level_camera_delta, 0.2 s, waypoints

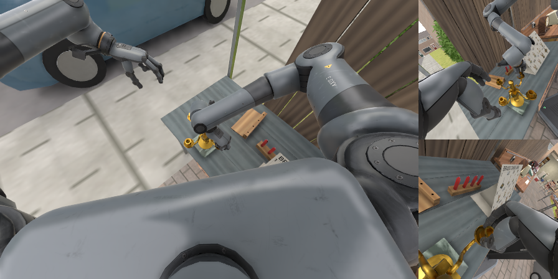R 53 627 261, -5 100 1, 84 5 -53, 21, tips 17 28 123, 25 64 124, 6 66 125, -13 41 66. L -223 387 410, 23 95 -21, -96 20 -19, 67, tips 17 -5 124, 27 -88 125, 6 -88 125, -13 -41 67. Base. Head -11 66. Camera 834, 0 91 41, 100 0 0

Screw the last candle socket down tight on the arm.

R500501500500514500484t501510497i500495499m500495499r500500497 L500500500500500500501t500500500i500500500m500500500r500500499 B500500500 E498500
